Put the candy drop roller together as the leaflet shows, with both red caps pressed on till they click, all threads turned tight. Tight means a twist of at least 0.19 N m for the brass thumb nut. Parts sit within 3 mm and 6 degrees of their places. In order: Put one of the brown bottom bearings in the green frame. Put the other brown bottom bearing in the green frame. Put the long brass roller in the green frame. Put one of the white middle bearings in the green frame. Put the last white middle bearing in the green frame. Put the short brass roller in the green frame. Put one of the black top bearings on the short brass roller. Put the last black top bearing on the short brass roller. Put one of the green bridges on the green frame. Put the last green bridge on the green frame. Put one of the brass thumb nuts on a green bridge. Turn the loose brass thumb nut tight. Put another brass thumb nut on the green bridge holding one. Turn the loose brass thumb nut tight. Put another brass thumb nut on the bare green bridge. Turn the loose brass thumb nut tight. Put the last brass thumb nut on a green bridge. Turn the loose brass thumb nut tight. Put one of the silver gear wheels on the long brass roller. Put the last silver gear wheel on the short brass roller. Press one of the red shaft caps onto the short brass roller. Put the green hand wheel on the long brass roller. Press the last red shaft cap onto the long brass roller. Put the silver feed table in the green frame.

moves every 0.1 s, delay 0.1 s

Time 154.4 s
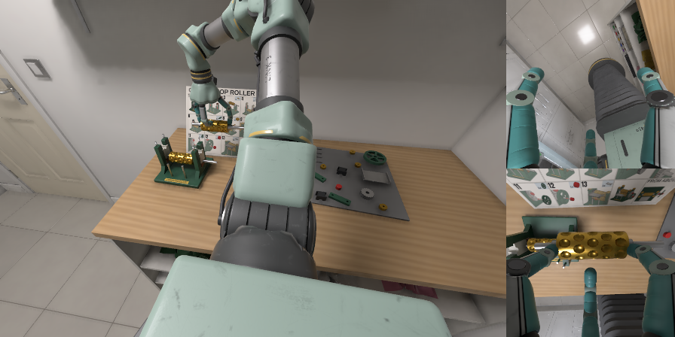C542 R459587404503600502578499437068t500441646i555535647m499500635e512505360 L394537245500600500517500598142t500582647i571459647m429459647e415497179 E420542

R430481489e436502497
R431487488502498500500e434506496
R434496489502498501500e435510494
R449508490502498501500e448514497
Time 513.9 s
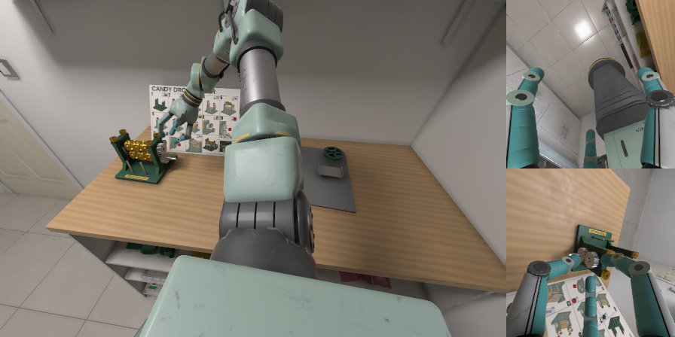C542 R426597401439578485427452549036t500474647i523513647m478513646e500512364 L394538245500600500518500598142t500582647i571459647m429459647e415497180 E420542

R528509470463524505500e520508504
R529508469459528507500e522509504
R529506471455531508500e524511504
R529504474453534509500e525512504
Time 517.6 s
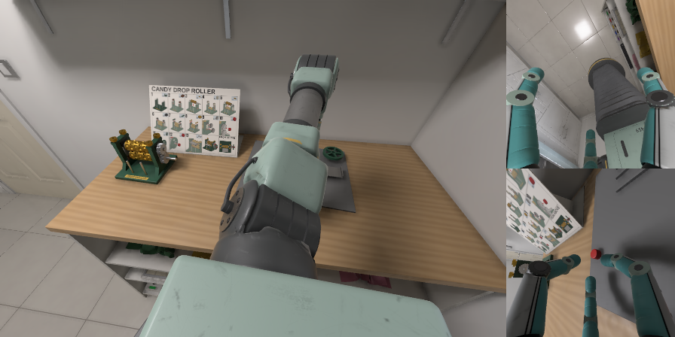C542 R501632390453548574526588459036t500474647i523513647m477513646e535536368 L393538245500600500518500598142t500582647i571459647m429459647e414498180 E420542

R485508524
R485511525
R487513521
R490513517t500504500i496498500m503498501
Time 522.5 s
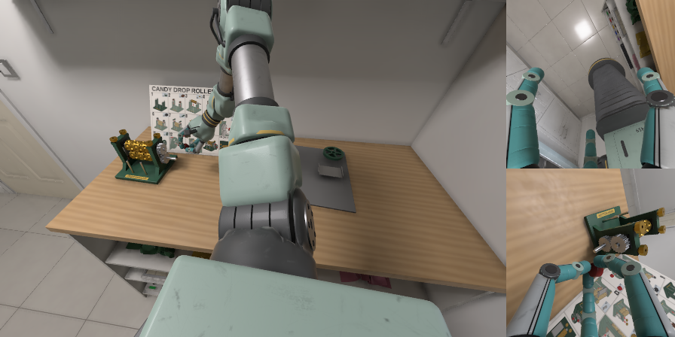C542 R436611402436577501453460579012t500491642i516504646m484504646e496509363 L394538245500600500518500598142t500582647i571459647m429459647e415497180 E420542

R470511508531461485500e463512498
R474509506526467488500
R478507505521473491500
R483505503516480494500
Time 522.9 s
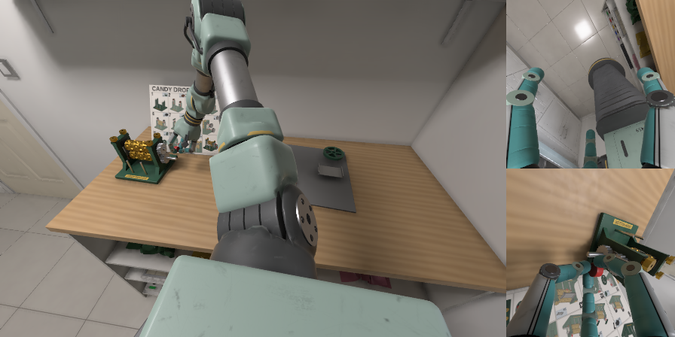C542 R426615405449586504420451534012t500491642i516504646m484504646e484512362 L394538245500600500518500598142t500582647i571459647m429459647e415497180 E420542

R489502502510487496500
hold
hold
hold
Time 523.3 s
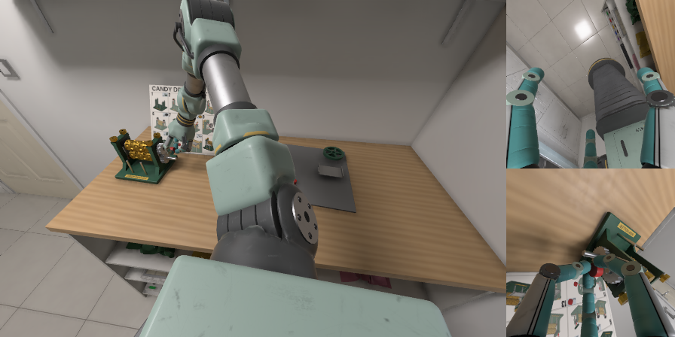C542 R423617406452587507414452516012t500491642i516504646m484504646e479514361 L394538245500600500518500598142t500582647i571459647m429459647e415497180 E420542

R497498499504499499500
R492498500507499498500
R487498501
R485499501
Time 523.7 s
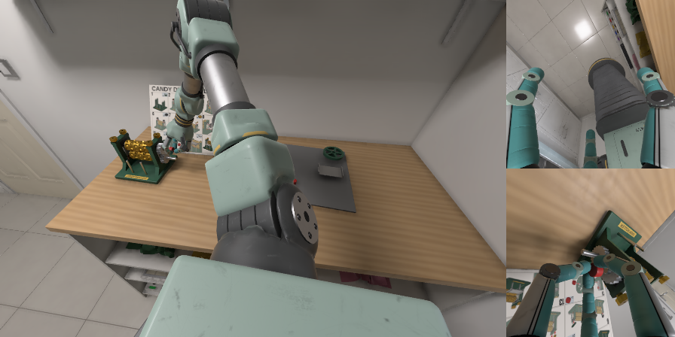C542 R421617406453588510413452513012t500491642i516504646m484504646e478513361 L394538245500600500518500598142t500582647i571459647m429459647e415497180 E420542

R489498500
hold
R499498499
hold
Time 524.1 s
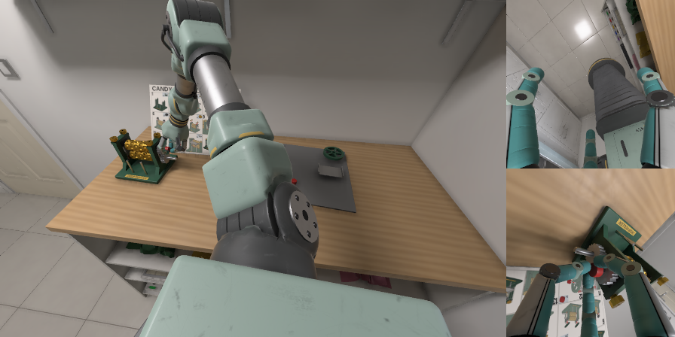C542 R418617407454588511413452512012t500491642i516504646m484504646e474514360 L394538245500600500517500598142t500582647i571459647m429459647e415497180 E420542

hold
hold
hold
R501498500497500500500
R500498501495500499500
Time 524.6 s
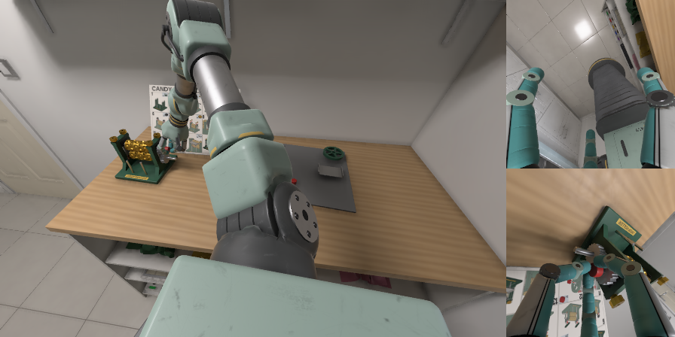C542 R417617407453588511413452512012t500491642i516504646m484504646e474514360 L394538245500600500518500598142t500582647i571459647m429459647e415497180 E420542

R499498501494500499500
R496498501
R494499500
R493498500
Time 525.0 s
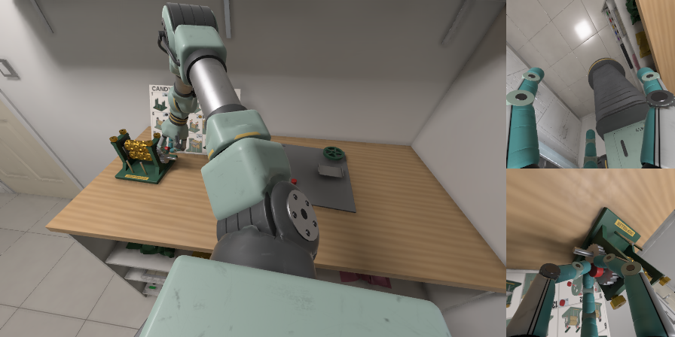C542 R417617408454589507413454515012t500491642i516504646m484504646e471516359 L394538245500600500518500598142t500582647i571459647m429459647e415497180 E420542

R493498500
R493498500
R493498500
R492498500m512499495
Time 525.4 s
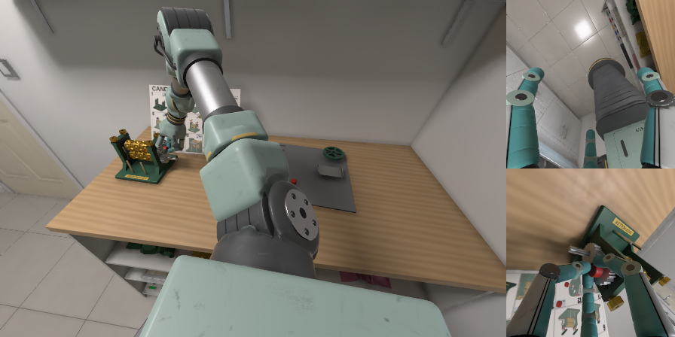C542 R415617408454589506412454515011t500491642i516503645m484503645e469517359 L394538245500600500518500598142t500582647i571459647m429459647e415497180 E420542

R492498500
R491498500
Ri488502496m511502496
R493498500
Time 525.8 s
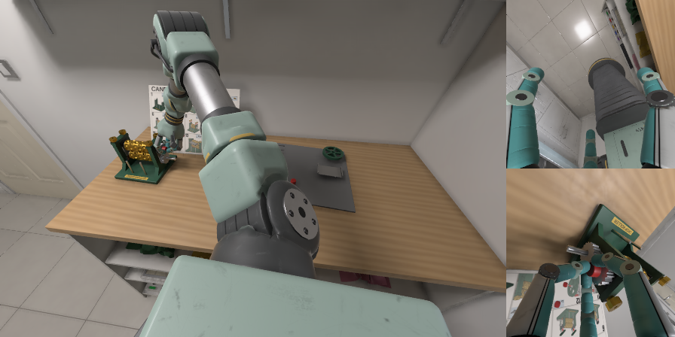C542 R412617408455589506412454515012t500490643i516500644m485500644e466518359 L394537245500600500518500598142t500582647i571459647m429459647e414497181 E420542

Rt500502499i488504497m511503497
Rm511504497
Rt500503499
hold
R498498499t500507497i482501493m516501494
R505498498t500509496i480500492m518500493
